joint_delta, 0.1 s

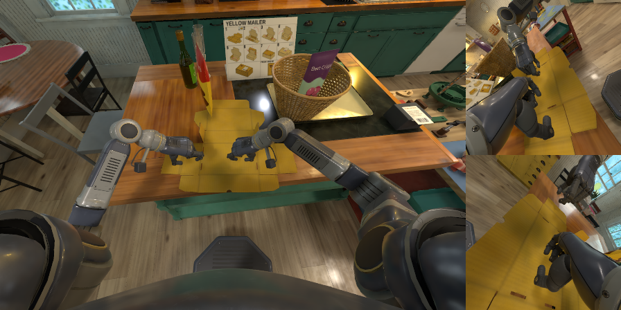R joints 40 51 -85 88 74 -61 -48, 460 -35 31, 10 0 -99, 7 100 1, 14, tips 17 27 106, 17 68 108, 6 43 74, -9 40 66, -21 39 59. L joints 65 40 -72 100 77 -86 -58, 421 162 82, 5 -9 -99, -18 98 -10, 30, tips 16 -16 107, 16 -78 108, 6 -43 74, -10 -40 66, -22 -39 59. Torso joints 639. Base. Head 0 57. Camera 103 0 627, 54 0 -84, 0 -100 0

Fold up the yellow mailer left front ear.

R552469459568481472545501t500500500i500500500m500500500r500500500l500500500 L572466459502484475456499t500500500i500500500m500500499r500500500l500499500 B500500500 E500499
